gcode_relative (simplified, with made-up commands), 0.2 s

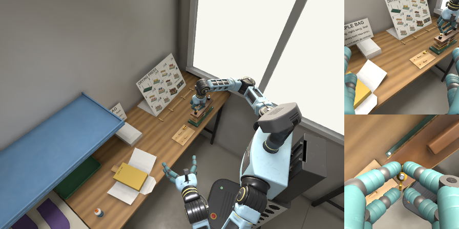R 486 -291 171, 12 -8 -99, -81 -59 -5, 1, tips 19 -8 131, 19 9 131, -19 11 131, -19 -9 131. L 394 238 404, 58 -75 -32, -79 -61 -1, 112, tips 19 66 131, 19 -66 131, -19 -66 131, -19 66 131. Base. Camera 260 596 1231, 26 -56 -78, -92 -40 -1

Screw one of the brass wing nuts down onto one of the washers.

T1 G91 G1 X-2.5 Y-4.1 Z2.1 A-4.7 B-4.0 C5.4 S0.0
T1 M100 (thumb) 0.0 1.2 0.0
T1 M100 (index) 0.0 -1.3 0.0
T1 M100 (middle) 0.0 -2.0 0.0
T1 M100 (ring) 0.0 1.8 0.0
